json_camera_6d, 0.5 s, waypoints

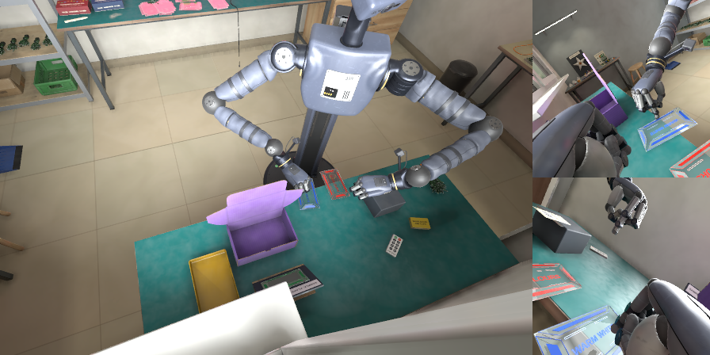R 162 52 1127, 29 72 63, 60 37 -71, 0, tips 21 43 80, 18 45 123, 6 44 74, -10 41 66, -22 39 60. L 328 48 1020, -41 39 82, 91 10 40, 0, tips 21 -44 80, 17 -46 124, 6 -44 74, -10 -40 66, -22 -39 60. Base. Camera 1784, 6 -54 -84
{"right": {"position": [0.162, 0.052, 1.127], "rotation": [0.744, -0.586, 0.321, 0.600, 0.375, -0.707], "gripper": 0.000, "thumb": [0.021, 0.043, 0.080], "index": [0.018, 0.045, 0.123], "middle": [0.006, 0.044, 0.074], "ring": [-0.010, 0.041, 0.066], "little": [-0.022, 0.039, 0.060]}, "left": {"position": [0.328, 0.048, 1.020], "rotation": [-0.073, -0.914, 0.399, 0.911, 0.102, 0.401], "gripper": 0.000, "thumb": [0.021, -0.044, 0.080], "index": [0.017, -0.046, 0.124], "middle": [0.006, -0.044, 0.074], "ring": [-0.010, -0.040, 0.066], "little": [-0.022, -0.039, 0.060]}, "base": [0.000, 0.000, 0.000]}

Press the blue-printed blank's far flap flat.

{"right": {"position": [0.166, 0.072, 1.150], "rotation": [0.765, -0.567, 0.305, 0.567, 0.371, -0.735], "gripper": 0.000, "thumb": [0.021, 0.044, 0.080], "index": [0.018, 0.046, 0.124], "middle": [0.006, 0.043, 0.075], "ring": [-0.010, 0.041, 0.066], "little": [-0.023, 0.039, 0.059]}, "left": {"position": [0.235, 0.094, 1.074], "rotation": [-0.038, -0.918, 0.394, 0.915, 0.127, 0.384], "gripper": 0.000, "thumb": [0.022, -0.044, 0.081], "index": [0.017, -0.047, 0.125], "middle": [0.006, -0.044, 0.074], "ring": [-0.010, -0.041, 0.067], "little": [-0.023, -0.039, 0.059]}, "base": [0.000, 0.000, 0.000]}
